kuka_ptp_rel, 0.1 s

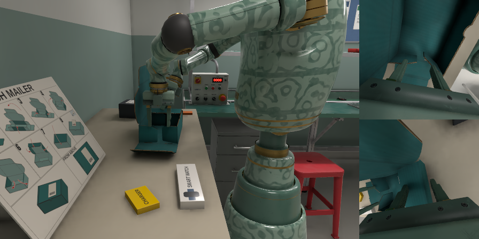R joints 52 59 -78 115 64 -56 85, 436 -201 82, 37 34 -86, -5 -92 -39, 57. L joints 82 12 -106 87 102 -85 13, 433 22 80, 0 0 -100, -100 1 0, 58. Torso joints 384. Base. Camera 334 938 361, 2 -96 -28, -100 -3 1

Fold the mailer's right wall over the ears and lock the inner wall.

R: PTP_REL {A1 -0.14, A2 -1.72, A3 -0.40, A4 -0.33, A5 -2.71, A6 -3.65, A7 2.97}
R: GRIP(55.4)
L: PTP_REL {A1 -0.02, A2 -0.06, A3 0.01, A4 -0.13, A5 0.04, A6 -0.01, A7 -0.07}
L: GRIP(57.0)
